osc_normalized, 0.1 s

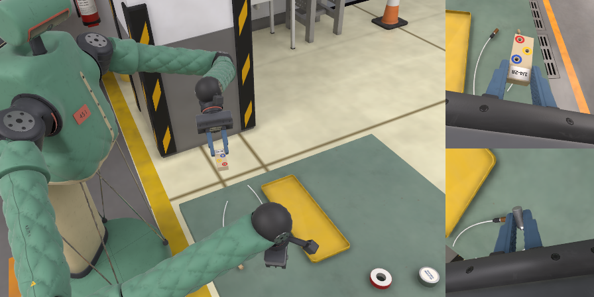R 822 -369 100, 8 27 -96, 0 -96 -27, 12. L 612 -86 197, 29 -80 -53, -94 -34 0, 31. Camera 868 -980 984, -20 74 -64, 98 19 -9

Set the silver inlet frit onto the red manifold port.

[-0.026, 0.042, 0.024, 0.072, -0.027, 0.081, 1.00, 0.000, 0.000, 0.000, 0.000, 0.000, 0.000, 1.00]
